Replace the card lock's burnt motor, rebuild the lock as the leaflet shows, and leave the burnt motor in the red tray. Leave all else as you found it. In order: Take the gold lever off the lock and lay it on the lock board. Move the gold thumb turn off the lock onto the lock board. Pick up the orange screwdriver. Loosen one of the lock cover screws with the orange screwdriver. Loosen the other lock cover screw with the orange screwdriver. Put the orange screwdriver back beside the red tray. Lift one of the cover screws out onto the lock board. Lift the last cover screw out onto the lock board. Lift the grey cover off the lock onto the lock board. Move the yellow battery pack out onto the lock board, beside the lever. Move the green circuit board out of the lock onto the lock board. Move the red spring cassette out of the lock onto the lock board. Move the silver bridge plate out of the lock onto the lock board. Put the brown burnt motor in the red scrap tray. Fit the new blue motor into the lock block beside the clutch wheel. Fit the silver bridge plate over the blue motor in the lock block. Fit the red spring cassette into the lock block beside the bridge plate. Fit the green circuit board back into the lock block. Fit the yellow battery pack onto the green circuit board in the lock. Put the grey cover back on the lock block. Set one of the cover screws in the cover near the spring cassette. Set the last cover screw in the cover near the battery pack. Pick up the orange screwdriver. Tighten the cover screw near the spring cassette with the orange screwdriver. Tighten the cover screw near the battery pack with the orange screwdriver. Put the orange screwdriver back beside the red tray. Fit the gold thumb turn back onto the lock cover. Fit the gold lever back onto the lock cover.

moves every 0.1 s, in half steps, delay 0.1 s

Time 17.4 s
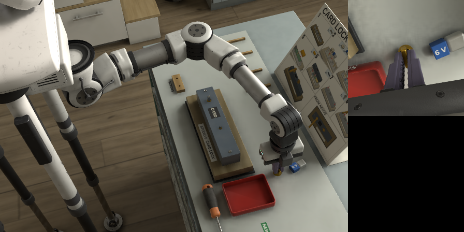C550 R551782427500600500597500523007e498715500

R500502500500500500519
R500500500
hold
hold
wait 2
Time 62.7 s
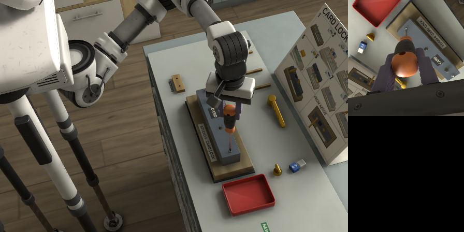C550 R516722434500600500410500544031e481681516

R500498500500616500500e523548498
R500500500500618500500e515532500
R500500500499618502500e506514500
R500498500499620502500e498496501
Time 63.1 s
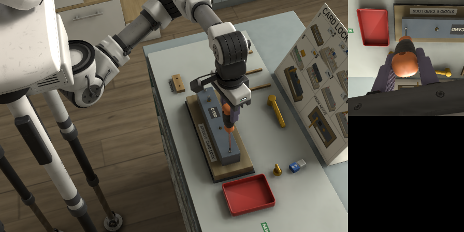C550 R516722434499600500474500597031e484687516

R500500500498620499500
R499500502498618499500e497500503
R499500502499618502500e499500502
R499498502499620502500e498492499
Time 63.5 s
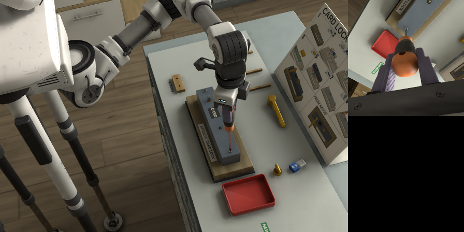C550 R516722435500600500549500587031e484688516

R500500500499620502500e498494501
R502500501500618500500e498496499
R502500501500618500500e500502500
R500500500499620502500e502504499
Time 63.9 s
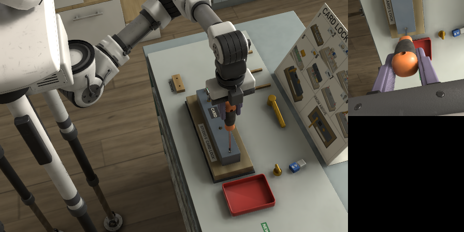C550 R516722435500600500600500507031e484687516

R500500500499620502500e498494499
R501498498499620502500e502502499
R502498501500620500500e501500498
R502500501499620502500e502504499
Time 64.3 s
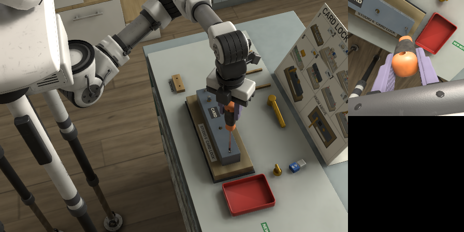C550 R516722435500600500569500427031e484687516

R500500500499618502500e498494499
R501500498499618502500e502502499
R501500498500620500500e500498500
R501500498500612500500
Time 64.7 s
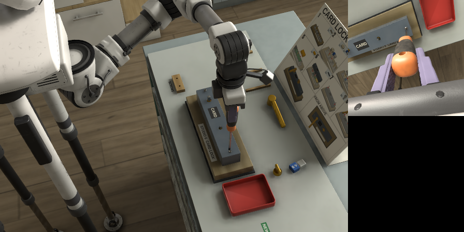C550 R516722434499600500488500401031e484687516

R498508499500570500500e504512501
R498514499500518500500
R500510500500456500500
R500504500500408500500
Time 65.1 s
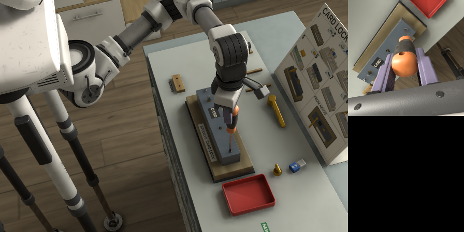C550 R516724434500600500471500404031e484688516

R499504502500386500500
R499504502500380500500e484472504
R499504502500380500500
R499502502500380500500e492484500
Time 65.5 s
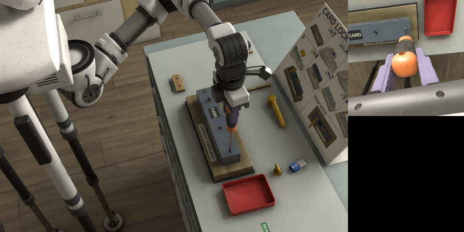C550 R516724434500600500554500416031e481681516

R499504502500380500500e494492500
R498504499500380500500e500502500
R498504499500380500500e502504501
R498502499500380500500e500500500
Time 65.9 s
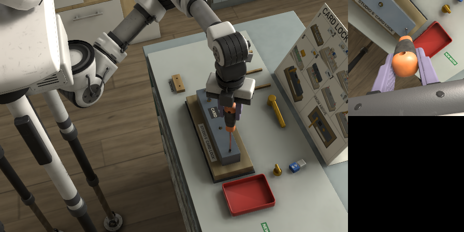C550 R516724435500600500599500488031e480680516

R500504500500380500500e501504502
R498504499500380500500e498498501
R498504499500380500500e499502502
R498504499500380500500e499500502
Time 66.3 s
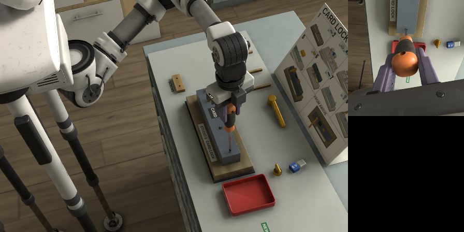C550 R516724435500600500580500561031e480679516

R500504500500382500500e502502501
R501504498500382500500e502504501
R501504498500380500500e502504499
R501504498500380500500e504508499
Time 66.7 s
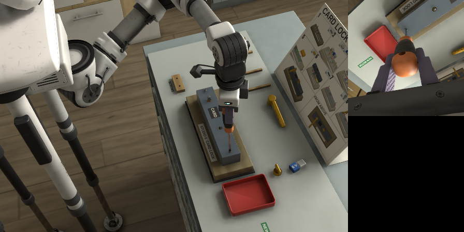C550 R516724434500600500493500600031e480679516

R500504500500380500500e504508499
R500504500500380500500e500502500
R500504500500380500500e496492499
R500504500502388501500e492482498
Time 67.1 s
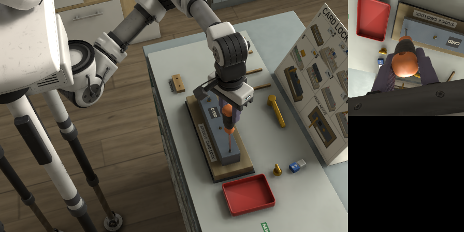C550 R516724434500600500419500558031e480679516

R500504500502430501500
R500504500500474500500
hold
hold
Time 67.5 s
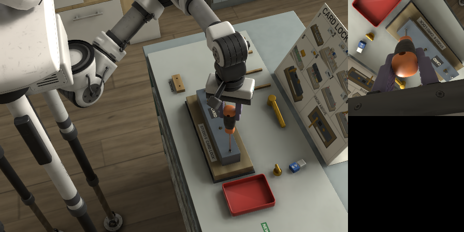C550 R516724434500600500405500530031e479677516

R500496500
R500488500502508501500
R500486500502550501500
R498492499499594502500
R500500500499616502500e526554503
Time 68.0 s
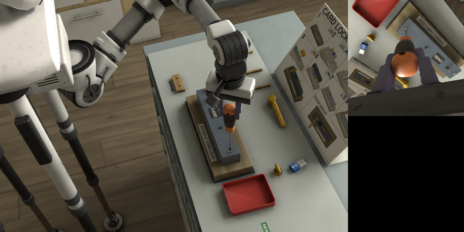C550 R516722434500600500415500552031e481680516

R502502501499618502500
R500500500499618502500e516536500
R498500499498620499500e506516502
R500500500498620499500e497498503
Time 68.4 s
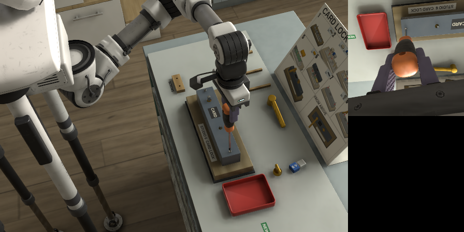C550 R516722434499600500474500597031e484687516

R500500500499618502500e499500502
R499498502499618502500e500500500
R500500500499620502500e502504501
R502500501500620500500e498496501
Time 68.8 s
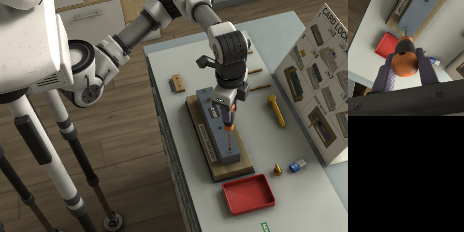C550 R516722434500600500558500582031e484687516

R502500501500620500500e498496501
R499500502499620502500e498496501
R500498500499618502500e502504501
R502498501499618502500e500502500
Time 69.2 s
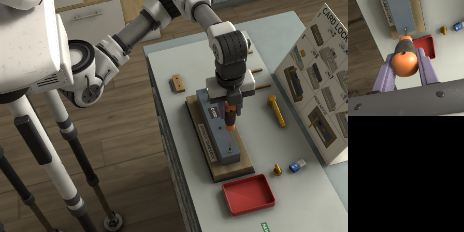C550 R516722435500600500600500507031e484687516

R502500501499620502500e498496499
R500500500499620502500e500500500
R501500498500620500500e502502499
R501500498500620500500e502504499
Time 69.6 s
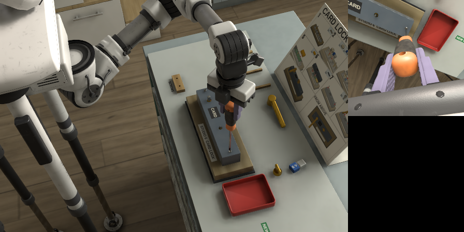C550 R516722435499600500569500428031e484687516

R501500498499618502500e498494499
R501498498499618502500e502502499
R500500500500612500500e498496499
R500508500500572500500e495492503
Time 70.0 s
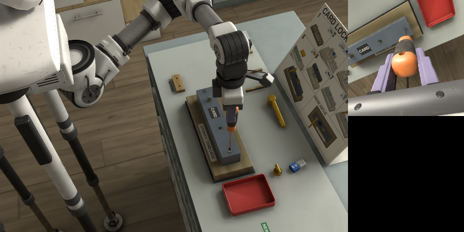C550 R516722434499600500478500402031e484687516

R500514500500518500500e495494505
R499510502500456500500e491484504
R499504502500408500500e489480503
R499504502500384500500
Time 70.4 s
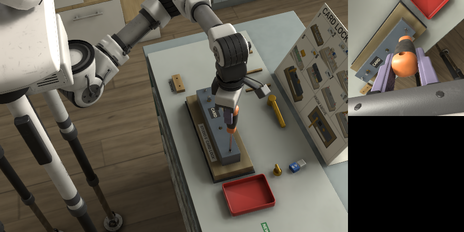C550 R516724434500600500480500402031e482684516

R499504502502380501500
R498504499502380501500e490480499
R498504499500380500500e498498501
R498504501500380500500e499504502
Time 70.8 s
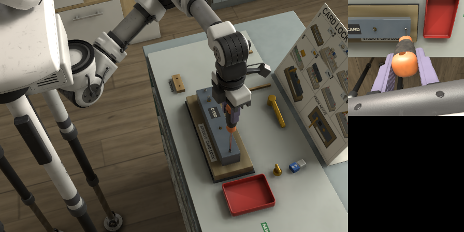C550 R516724434500600500563500422031e480679516

R499504502500380500500e501506502
R498504499500380500500e500500500
R498504499500380500500e502504501
R498504499500380500500e498498499
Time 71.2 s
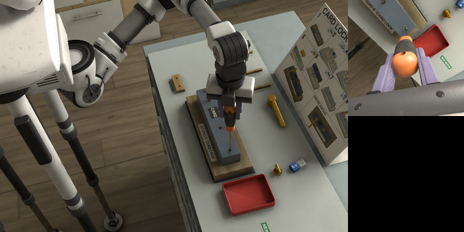C550 R516724435500600500599500488031e480679516

R500504500500380500500e500500500
R500504500500380500500e506512502
R498504499500380500500e502504501
R499504498500380500500e502504499
